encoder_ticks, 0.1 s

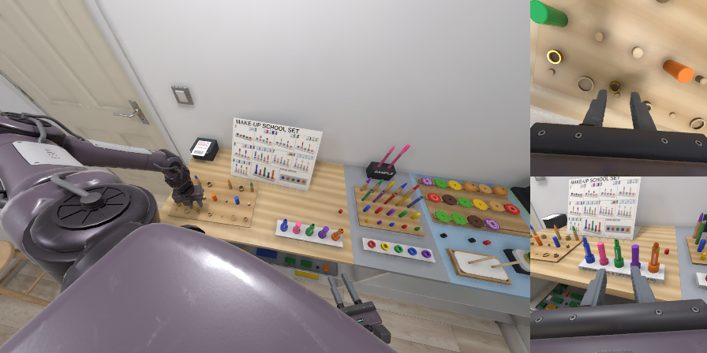R joints 24 62 -113 113 55 9 -144, 302 -102 143, 71 67 -22, 69 -73 0, 33. L joints 70 93 -119 98 -41 -5 -46, 256 511 56, 0 -1 -100, 67 -74 0, 32. Torso joints 886. Base. Head 34 53. Camera 114 43 769, 50 33 -80, 55 -83 0
2316,2759,759,3332,2673,2154,411,33,2841,3105,695,3163,1581,1994,1530,32,886,0,0,2048,2431,2648

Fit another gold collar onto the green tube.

2316,2759,759,3332,2673,2155,411,33,2825,3086,682,3133,1611,2010,1531,32,886,0,0,2048,2430,2648
